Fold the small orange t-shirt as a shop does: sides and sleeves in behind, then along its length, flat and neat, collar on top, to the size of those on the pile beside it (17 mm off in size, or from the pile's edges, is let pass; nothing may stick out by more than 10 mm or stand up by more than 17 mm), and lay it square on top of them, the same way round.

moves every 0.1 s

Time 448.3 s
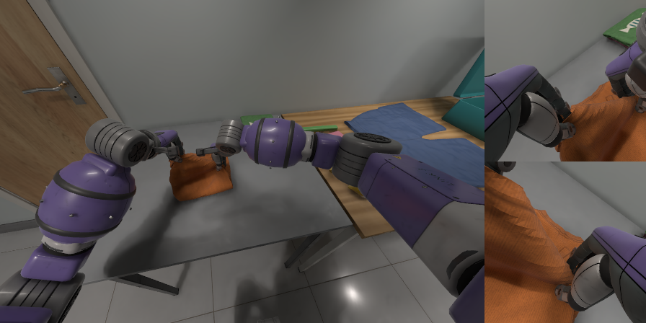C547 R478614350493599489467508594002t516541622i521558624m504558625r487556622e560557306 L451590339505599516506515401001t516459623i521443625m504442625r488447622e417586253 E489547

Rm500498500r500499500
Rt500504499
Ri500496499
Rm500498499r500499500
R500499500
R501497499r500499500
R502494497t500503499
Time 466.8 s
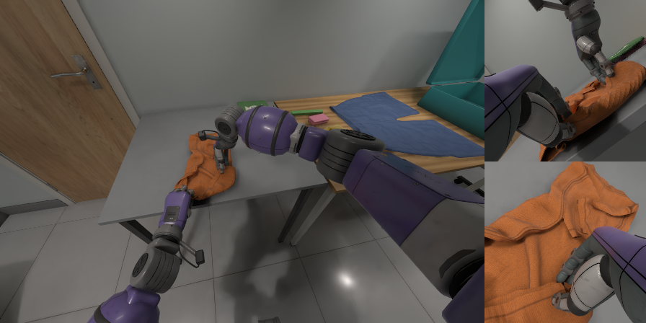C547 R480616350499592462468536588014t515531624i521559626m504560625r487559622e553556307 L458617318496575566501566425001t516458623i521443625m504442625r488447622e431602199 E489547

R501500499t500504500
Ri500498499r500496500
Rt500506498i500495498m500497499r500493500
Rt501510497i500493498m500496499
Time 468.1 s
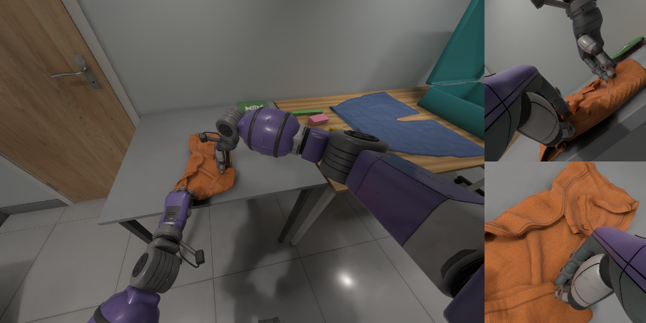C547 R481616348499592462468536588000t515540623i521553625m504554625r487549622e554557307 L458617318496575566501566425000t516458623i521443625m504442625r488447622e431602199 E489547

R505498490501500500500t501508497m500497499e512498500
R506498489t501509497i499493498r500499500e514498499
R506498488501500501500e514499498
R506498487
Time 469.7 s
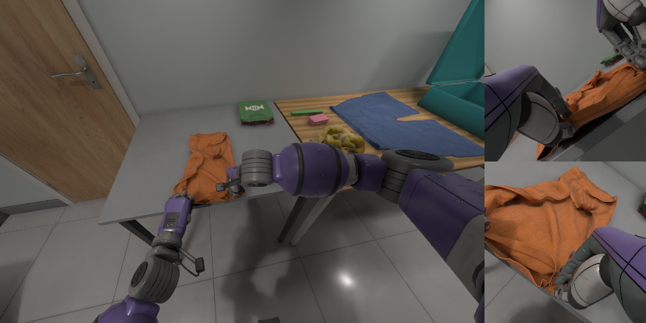C547 R494617323494599488467509594000t516540624i522553625m504552624r487548622e580561298 L458618314496575566500566425000t516458623i521443625m504442625r488448622e432601195 E489547

R507505483508500501500 L501502496e502499495
R506505484508500501500 L501502496e502499496
R506504486507500501500 L500501497e501499497
R504503489504500501500 L500500498e501500498
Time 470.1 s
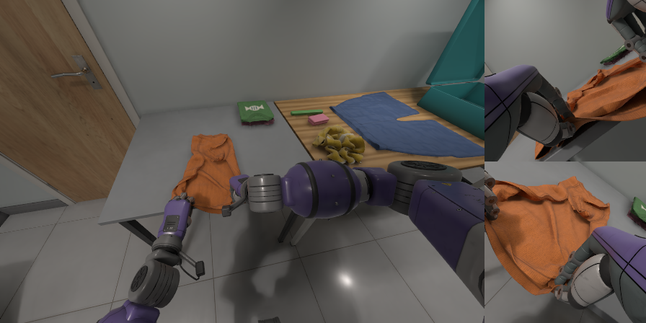C547 R496618316492600499467499594000t516540624i522553625m504552624r487548622e584565294 L459619313496575566501566425000t516458623i521443625m504442625r488448622e433601193 E489547

R502502494503500501500 L500500499e500500499
Le500500499
hold
R500500500
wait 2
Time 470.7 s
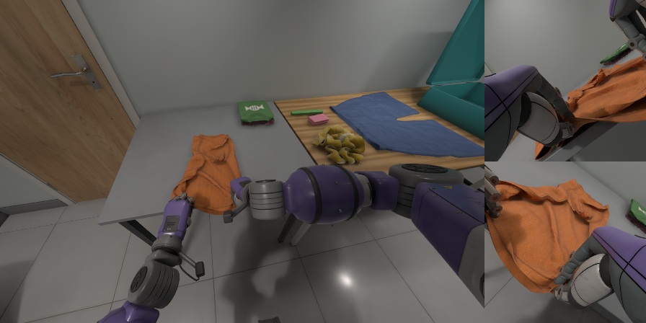C547 R496619316491600500467497594000t516540624i522553625m504552624r487548622e585566293 L459619313496575566501566425000t516458623i521443625m504442625r488448622e433601192 E489547

R501500497501500500500i499493498 L500502498t500493498
R501500495502500500500t500504499i499497499m501501500r500504500 L500503497t500498499i499503499m500501499r500497500
R502501495502500500500t500497500i499504499m500506500r500511501 L500503496t499507501i500497500m500497500r500492500
R502501496502500501500t500497501i500504500m500505501r500510500 L500503497t499508501m500498500
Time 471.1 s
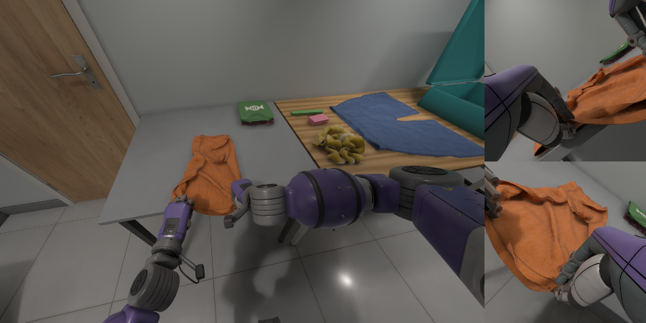C547 R497619314491600503467494594001t515539624i521555625m504556625r487555622e585566292 L459620311496575566501566425004t516461623i521442625m504441625r488443622e434601191 E489547

R501501496502500501500t500490501i500510500m500510501r501508499 L500503497499499500500t499514501i500492500m500493500r500492500
R501501495502500501500t500495501i500505501m500504501r500504500 L501502497498500500500t500506501i500497501m500498501r500497500
R501500495503500500500t500492500i500508500m500507500r500508500 L501502496498500499500t500507500i500494500m500494500r500493500
R501500496503500500500t500499500i500501500m500501500r500504500 L500501497498500499500t500502500i500498500m500497500r500496500
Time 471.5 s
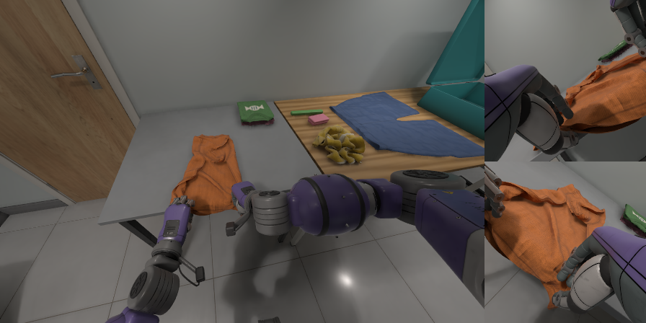C547 R497619312490599507467490594018t515530625i521563625m504563625r487563622e586567291 L459621310496577564501564423020t515471624i521436625m504436625r488435622e434600190 E489547

R501501496t500494500i500506500m500506500r500507500 L500501497497500499500t500506500i500494500m500493500r500493500
R502500496502500500500t500499500i500501500m500501500r500502500 L500499497496500500500t500502500i500498500m500498500r500498500
R501499496t500493500i500506500m500507500r500507500 L500497497494500499500t500506500i500494500m500494500r500494500
R501497496t500499500i500501500m500501500r500501500 L500495497493500499500t500502500i500498500m500499500r500498500
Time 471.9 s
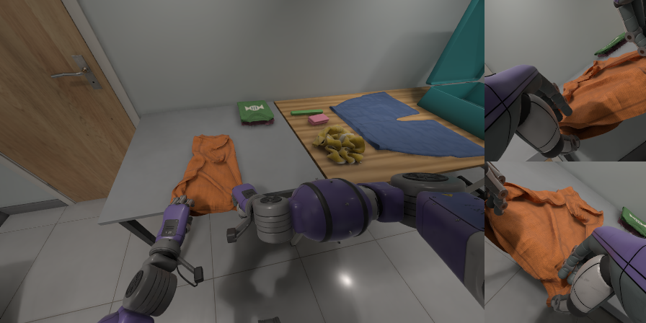C547 R498619311490599509467488594027t515526625i521568626m504568626r487569622e587568290 L459620308497581558502559419031t515476624i521430625m504430625r487429622e430599192 E489547

R502494497t500494500i500506500m500506500r500506500 L499493497491500498500t500506500i500494500m500494500r500494500e479496513
R503492498t500499500i500501500m500501500r500501500 L497490496489500498500t500502500i500498500m500498500r500498500e477495517
R504489500499500500500t500493500i500506500m500506500r500506500 L495487498488500498500t500506500i500494500m500494500r500494500e477495521
R504485502498500500500t500498500i500501500m500501500r500501500 L494484499487500497500t500502500i500498500m500498500r500498500
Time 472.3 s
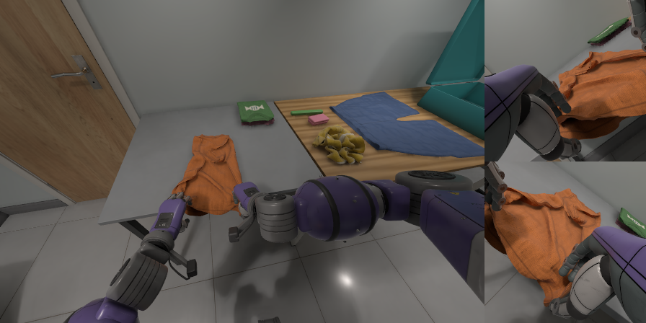C547 R499615310490599508467489594036t515521625i521572626m504573626r487573622e588567290 L457616307500589545504545411040t515481624i521425626m504425625r487424622e421598198 E489547

R505482505498500500500t500494500i500506500m500506500r500506500e505485506 L492481501486500497500t500506500i500494500m500494500r500494500
R505481508498500500500t500499500i500501500m500501500r500501500 L491479503486500497500t500502500i500498500m500499500r500499500
R506480512497500499500t500494500i500506500m500506500r500506500 L489477505486500497500t500506500i500495500m500495500r500495500
R507480514t500499500i500501500m500501500r500501500 L487477507486500497500t500502500i500498500m500499500r500498500
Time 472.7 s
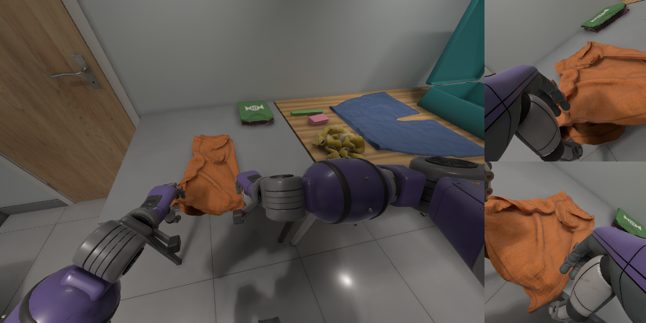C547 R502606314490599505467492594045t515517625i521577626m504577626r487578622e590560292 L453607307504597526505525403050t515485624i521421626m504421625r487420622e413596212 E489547

R507480516498500500500t500494500i500506500m500506500r500506500 L486479509487500498500t500506500i500495500m500495500r500495500
R506481517498500500500t500499500i500501500m500501500r500501500 L486480510488500498500t501502500i500498500m500498500r500498500
R505486517t500493500i500506500m500506500r500506500 L488484510490500498500t501504500i500496500m500496500r500496500
R504490515i500505500 L490488510492500498500
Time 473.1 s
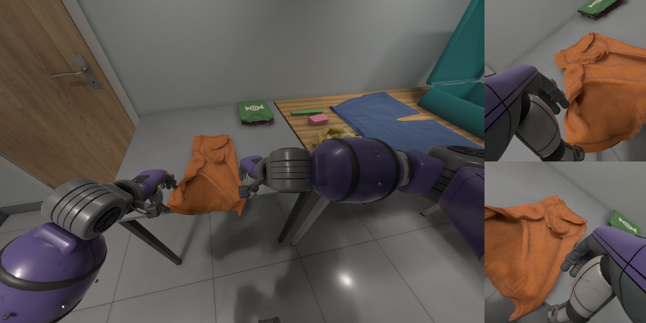C547 R504600320491600503467494594051t515514625i521580626m504580626r487581622e593555293 L448600310506599511506510401056t515489624i521418626m504418625r487417622e409592227 E489547

R503493510r500504500 L493492508495500499500t500502500
R502495506 L495495505497500499500
L497498502
L499499501
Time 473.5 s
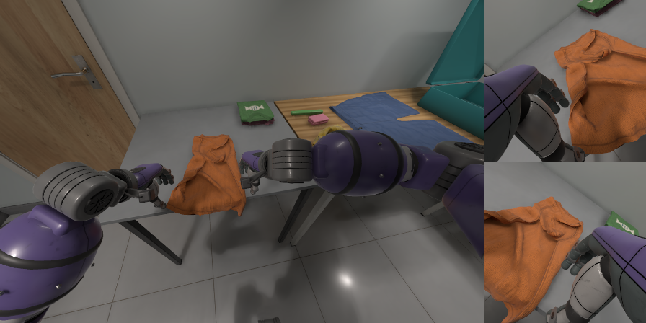C547 R505598323491600503467494594059t515510625i521584626m504584626r487584622e594553293 L446598312508600505506505400059t515490624i521416626m504416625r487415622e409590232 E489547

hold
hold
hold
hold
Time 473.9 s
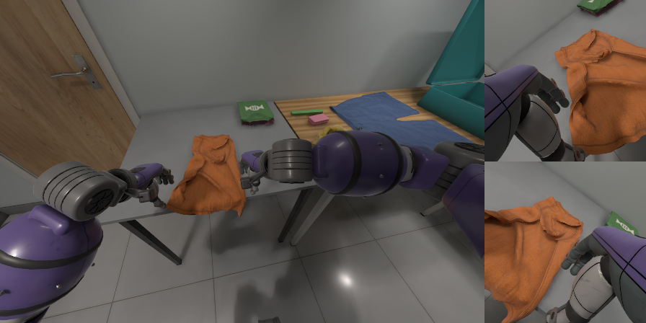C547 R505598323491600503467494594059t515510625i521584626m504584626r487584622e594553293 L446598313508600505506505400059t515490624i521416626m504416625r487415622e409590232 E489547

R500500500499500500500
hold
hold
hold
hold
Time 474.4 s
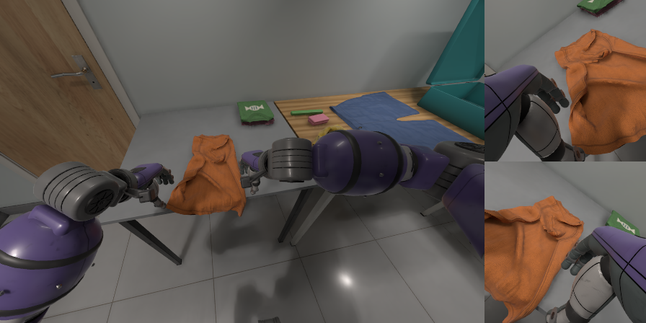C547 R505598323491600502467495594059t515510625i521584626m504584626r487584622e594553293 L446598313508600505506505400059t515490624i521416626m504416625r487415622e409590232 E489547

R498500506t500501500i500499500 L500500506i500501500r500501500
R496501512t500502500i500498500m500498500r500498500 L501501514t500498500i500502500m500502500r500503500
R494502521t501504500i500499500e492496507 L502502524499500500500t500496500m500501500
R493502528499500500500t501508499i500497499m500497499r500495500 L502502533t500491500i500504500m500502500r500504500
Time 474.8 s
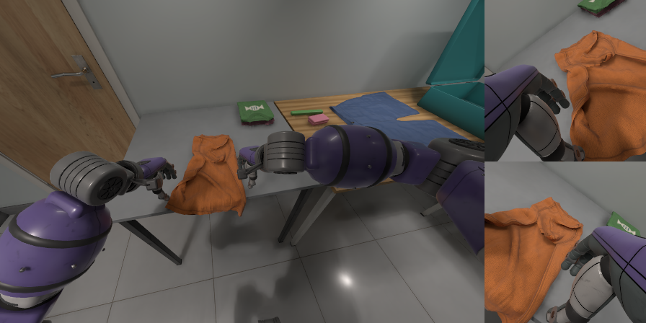C547 R503598330491600502467495594055t515512625i521583626m504582626r487583622e592552295 L447598320508600504506504400055t515488624i521417626m504417625r487418622e410590237 E489547

R491503535t500503500i500496500m500497500 L503503540499500500500t500497500i500504500m500504500
R489503538498500500500t500503500i500497500m500497500r500495500 L503503544499500500500t500497500m500502500r500505500
R488503541i500498500r500498500 L503504548499500500500i500502500m500502500r500502500
R488504539499500499500r500496500 L503504547499500500500t500496500i500505500m500505500r500504500
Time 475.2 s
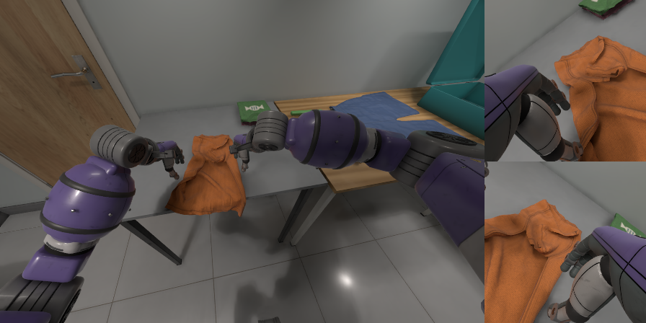C547 R498600346491600499467498594047t515516624i521579625m504579625r487578622e585552299 L448600339508600502506501400048t515484624i521421626m504420625r487422622e416587251 E489547

R489504536499500499500t500506499i500496499m500498499e478497512 L504504544499500499500r500503500
R490504531499500500500t500504500i500495500m500495500r500496500e480496510 L503504539499500500500t500496500i500505500m500505500r500505500
R490505528499501500500t500504500m500495500r500497500 L502505536500501500500t500499500i500502500m500501500
R491506525499502500500t500503500i500496500m500495500r500496500 L503506534501502500500t500494499i500504499m500502499r500504500
